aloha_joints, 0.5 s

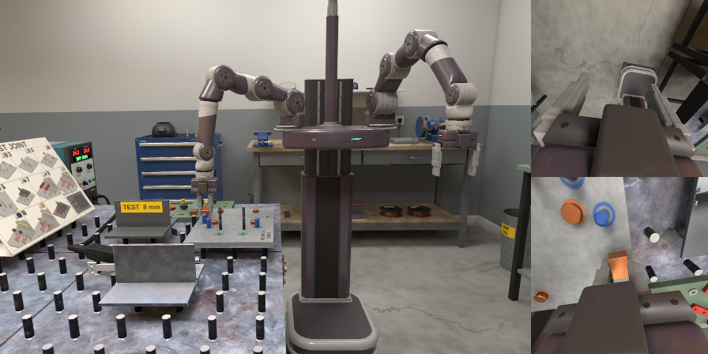R joints 57 69 -4 105 1 8 -57, 277 -515 96, 1 -1 -100, 0 -100 1, 28. L joints 12 36 23 78 0 44 -12, 510 283 279, 0 0 -100, 0 -100 0, 94. Torso joints 817. Base. Camera 1580 -249 481, -98 -3 -19, -3 100 -2
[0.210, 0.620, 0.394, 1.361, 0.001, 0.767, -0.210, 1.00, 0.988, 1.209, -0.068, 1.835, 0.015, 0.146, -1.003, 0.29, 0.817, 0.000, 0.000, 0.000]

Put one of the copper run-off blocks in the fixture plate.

[0.210, 0.620, 0.394, 1.361, 0.001, 0.767, -0.211, 1.00, 0.988, 1.238, -0.063, 1.811, 0.013, 0.137, -1.001, 0.17, 0.817, 0.000, 0.000, 0.000]
